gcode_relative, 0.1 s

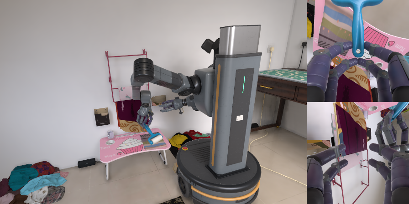R 361 287 595, 59 76 -27, -78 62 4, 56, tips 22 -38 175, 22 37 176, -22 37 176, -22 -37 176. L 328 466 475, 17 8 -98, -43 90 0, 23, tips 22 21 176, 22 -21 176, -22 -7 171, -22 7 171. Camera -939 736 1102, 91 -26 -32, -29 -96 -5

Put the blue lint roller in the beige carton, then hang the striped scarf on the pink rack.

T1 G91 G1 X0.0 Y0.0 Z0.0 A0.0 B0.0 C0.0 S55.3
T2 G91 G1 X6.3 Y-7.7 Z4.5 A-0.1 B0.5 C0.3 S7.6
